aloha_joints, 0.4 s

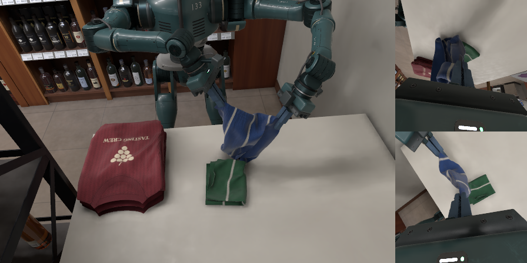R joints 104 8 -89 71 -76 65 -3, 543 111 1094, 22 49 -84, 92 -40 1, 3. L joints 106 53 -109 74 -54 69 120, 568 284 1006, 16 -48 -86, 96 28 2, 3. Torso joints 375. Base. Camera 1195 50 1678, -68 -2 -73, 4 100 -6
[1.846, 0.922, -1.900, 1.290, -0.936, 1.210, 2.088, 0.03, 1.821, 0.131, -1.554, 1.234, -1.333, 1.131, -0.049, 0.03, 0.375, 0.000, 0.000, 0.000]

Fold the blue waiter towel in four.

[1.960, 0.778, -1.947, 1.304, -1.031, 1.367, 2.145, 0.01, 1.797, 0.243, -1.548, 1.242, -1.226, 1.271, -0.368, 0.00, 0.375, 0.000, 0.000, 0.000]
